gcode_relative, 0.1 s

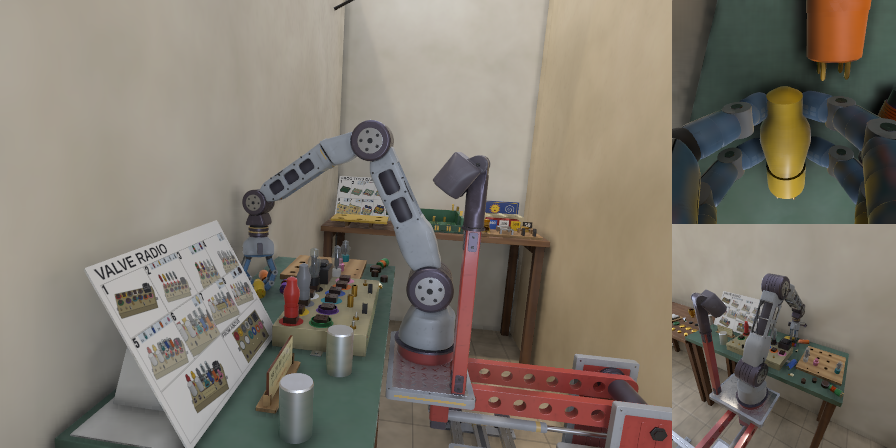R 826 -22 6, -1 4 -100, -91 -42 0, 16, tips 18 -15 146, 18 17 146, -18 22 147, -18 -20 146. Base. Camera 406 1179 426, 15 -97 -18, -99 -16 4

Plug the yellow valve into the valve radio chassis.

G91 G1 X-0.1 Y0.1 Z9.0 A0.0 B0.0 C0.0 S1.1
